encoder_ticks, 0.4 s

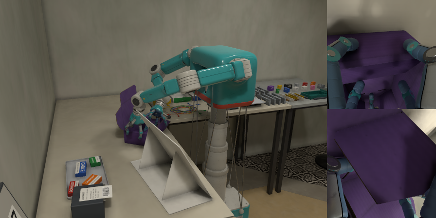R joints 50 47 -87 117 -7 -38 75, 417 -60 862, 56 62 -54, 36 41 84, 64, tips 0 -38 120, 93 0 110, 0 40 123, -90 0 114. L joints 85 33 -98 71 108 -49 -124, 543 83 890, 6 -31 -95, 99 15 2, 86, tips 0 49 124, 51 0 123, 0 -50 123, -49 0 123. Torso joints 496. Base. Camera 837 1508 1538, -28 -90 -34, -95 31 -1
2615,2586,1053,3377,1969,1620,2901,64,0,-38,120,93,0,110,0,40,123,-90,0,114,3010,2420,931,2857,3281,1492,633,86,0,49,124,51,0,123,0,-50,123,-49,0,123,496,0,0,2048

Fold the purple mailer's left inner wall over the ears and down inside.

2608,2582,1052,3365,1962,1628,2902,84,0,-57,121,92,0,111,0,40,123,-87,0,116,3002,2393,946,2803,3309,1435,564,86,0,49,122,50,0,123,0,-49,123,-50,0,123,495,0,0,2048
